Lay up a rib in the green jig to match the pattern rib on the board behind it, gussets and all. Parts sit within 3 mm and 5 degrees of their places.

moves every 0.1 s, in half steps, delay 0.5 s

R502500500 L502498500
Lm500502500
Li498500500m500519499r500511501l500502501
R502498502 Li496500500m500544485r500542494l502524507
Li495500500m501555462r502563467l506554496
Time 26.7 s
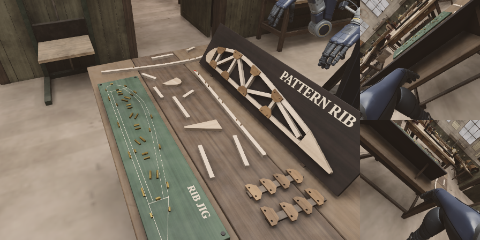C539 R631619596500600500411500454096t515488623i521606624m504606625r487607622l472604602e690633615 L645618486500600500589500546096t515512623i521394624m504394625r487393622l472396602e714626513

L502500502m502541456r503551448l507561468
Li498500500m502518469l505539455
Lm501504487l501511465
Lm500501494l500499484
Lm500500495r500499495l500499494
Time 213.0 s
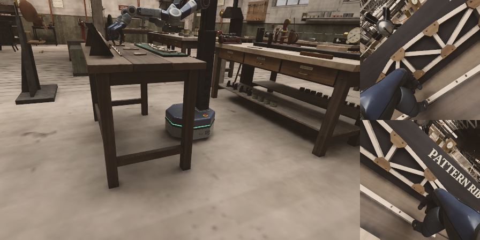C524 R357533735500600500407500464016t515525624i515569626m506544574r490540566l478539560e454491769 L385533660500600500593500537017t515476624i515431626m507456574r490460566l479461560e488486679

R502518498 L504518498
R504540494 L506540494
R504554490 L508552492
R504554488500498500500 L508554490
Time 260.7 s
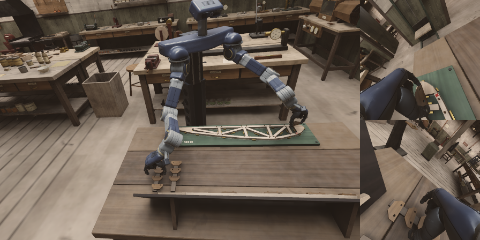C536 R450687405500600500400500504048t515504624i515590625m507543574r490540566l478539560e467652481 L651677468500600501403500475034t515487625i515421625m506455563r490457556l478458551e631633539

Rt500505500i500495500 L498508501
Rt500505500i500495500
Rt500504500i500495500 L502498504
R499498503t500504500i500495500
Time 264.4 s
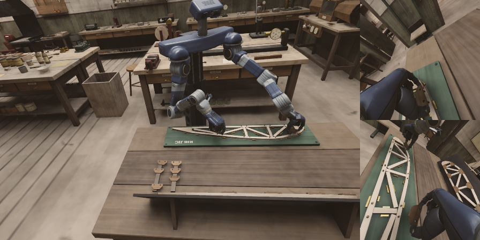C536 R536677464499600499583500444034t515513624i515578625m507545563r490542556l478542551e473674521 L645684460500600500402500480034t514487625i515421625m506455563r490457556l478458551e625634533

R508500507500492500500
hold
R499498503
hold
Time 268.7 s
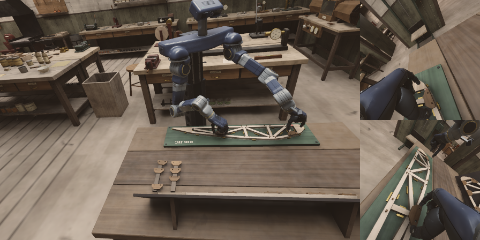C536 R542686472500600500596500474034t515513624i515578625m507545563r490542556l478542551e477675528 L644677460500600500402500480043t515493625i515414626m506456574r490460566l479461559e626631533

Rt500496500i500504500
Rt500496500i500507500m500499505r500500503l500499501
Rt500498500i501507500m500499506r500499504l501497503
Ri501503500m500500506r500499508l501498505
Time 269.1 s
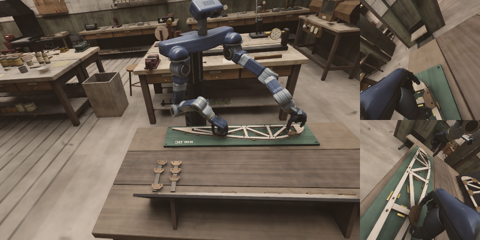C536 R542687472500600500596500474036t515511624i514580625m507545563r490542556l478542551e478676530 L644677460500600500402500480043t515493625i515414626m506456574r490460566l479461559e626631533

Rm500500506r500499506l500499503
R496496502i500498500m500499505l500500502
R493476499i500499500r500500502l500500502
R484456490500498500500m499500502
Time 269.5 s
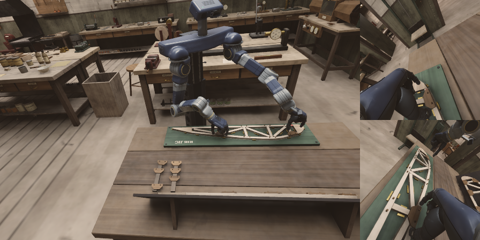C536 R542687472500600500596500474043t515507624i514586626m507544565r490541558l478541552e478676530 L644677460500600500402500480043t515493625i515414626m506456574r490460566l479461559e626631533

R457460466500496500500
R429474442500494500500t500499500i500501500m500500501l500500502
R415488432500492500500
R411496429500492500500
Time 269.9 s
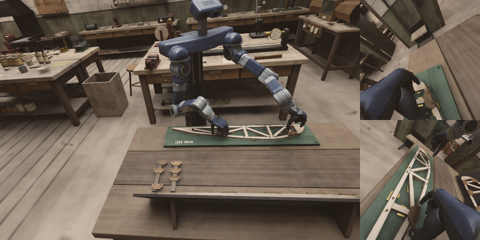C536 R541687472500600500596500474043t515507624i515587626m507544573r490540565l478539556e478675529 L644677460500600500402500480043t515493625i515414626m506456574r490460566l479461559e626631533

R410500427500494500500t500499500i500501500l501500501e451470462
R412500426500494500500t500499500i500501500e450466461
R412500426500492500500i500501500e456462460
R410498427500492500500t500499500i500501500e463460459
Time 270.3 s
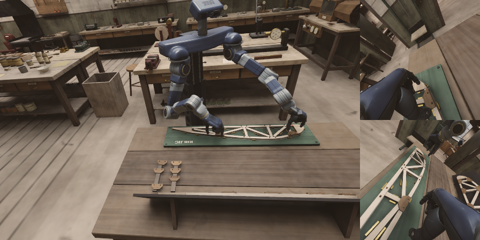C536 R531679463500600500597500477044t515507624i515587626m506544574r490540566l478539559e467672517 L644677460500600500402500480043t515493625i515414626m506456574r490460566l479461559e626631533

R411498429498492501500t500499500i500501500e466458457
R413500428498492501500t500498500i500501500e469456453
R413500428500494500500i500501500e472450451
R413500428500494500500i500501500
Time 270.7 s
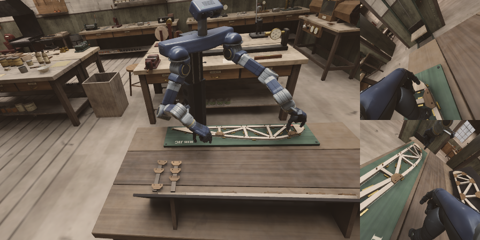C536 R511679446500600500598500482045t515506624i515588626m506543574r490540566l479539560e457665509 L644677460500600500402500480043t515493625i515414626m506456574r490460566l479461559e626631533

R418506434498494501500i500501500
R429518442498494501500
R454534463
R479542486
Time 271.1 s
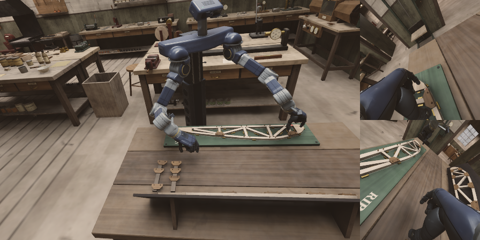C536 R492679430500600500599500489047t515504624i515589626m506543574r490540566l479539560e449656500 L644677460500600500402500480043t515493625i515414626m506456574r490460566l479461559e626631533

R496528500
R500508504
hold
hold
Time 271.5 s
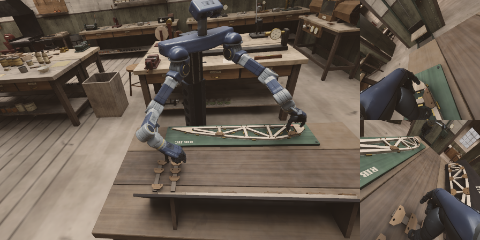C536 R475682416501600501600499493048t515504624i515590626m506543574r490540566l479539560e446645489 L644677460500600500402500480043t515493625i515414626m506456574r490460566l479461559e626631533

hold
hold
hold
R504496503
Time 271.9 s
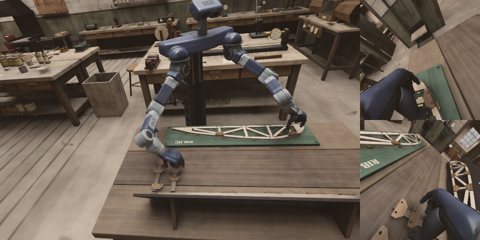C536 R474687415500600500600500493048t515504624i515590626m506543574r490540566l479539560e447645488 L644677460500600500402500480043t515493625i515414626m506456574r490460566l479461559e626631533

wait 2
R501498502
hold
R501506502 L505498509
R502522504 L511498521498502501500
R502530504 L521496541498506501500
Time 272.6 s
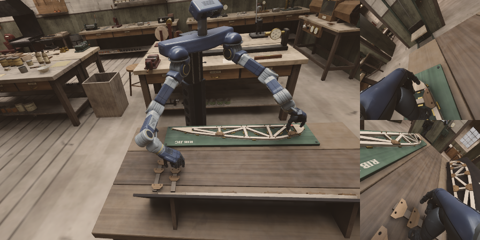C536 R474687415500600500600500493048t515504624i515590626m506543574r490540566l479539560e447645488 L644677460500600500402500480043t515493625i515414626m506456574r490460566l479461559e626631533

R500530504 L533494564500510500500
R500520504t500505500i500496500 L544494585500514500500
R502508504 L554492600500516500500e553524603
Rt500505500i500496500 L558492607500518500500e547520613
Rt500505500i500496500 L558492607500518500500e533520616
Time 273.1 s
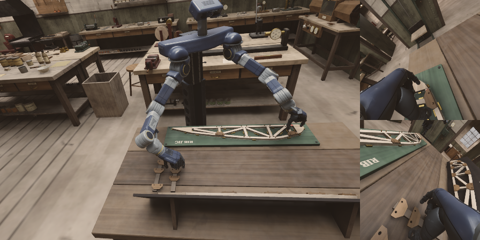C536 R474689415500600500600500493048t515504624i515590626m506543574r490540566l479539560e448646488 L645676461500600500402500480043t515493625i515414626m506456574r490460566l479461559e628632535

Rt500504500i500496500 L556492608500516500500e522518617
Rt500504500i500496500 L558492607500516500500e512514618
Rt500503500i500495500 L558492607501516502500e501510614
Rt500503500i500495500 L558490607501516502500e493506612
